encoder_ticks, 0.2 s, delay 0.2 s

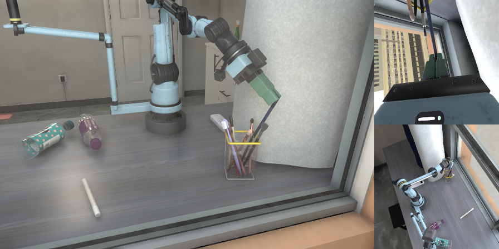R joints -12 -5 107 27 50 -35, 428 170 239, 55 48 -68, -62 78 5, 7. Camera 1007 -220 460, -88 27 -40, 29 96 0
1910,1990,3268,2360,2619,1651,7

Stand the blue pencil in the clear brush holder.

1925,1992,3402,2370,2628,1635,0
